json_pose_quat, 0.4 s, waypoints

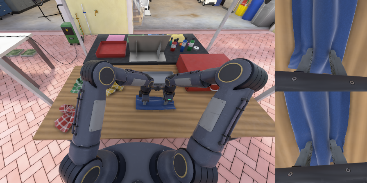R 474 -209 35, 0 0 -100, 100 0 0, 36. L 473 -55 37, 0 0 -100, -100 0 0, 34. Base. Head 0 52. Camera 49 -1 693, 62 0 -78, 0 -100 0
{"right": {"position": [0.474, -0.209, 0.035], "rotation": [0.001, -0.707, -0.707, -0.001], "gripper": 0.036}, "left": {"position": [0.473, -0.055, 0.037], "rotation": [0.001, 0.708, -0.706, 0.002], "gripper": 0.034}, "base": [0.000, 0.000, 0.000], "head": [-0.001, 0.900]}

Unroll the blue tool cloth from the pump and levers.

{"right": {"position": [0.479, -0.219, 0.065], "rotation": [0.000, -0.705, -0.709, 0.001], "gripper": 0.029}, "left": {"position": [0.483, -0.045, 0.067], "rotation": [0.004, 0.708, -0.706, 0.001], "gripper": 0.027}}
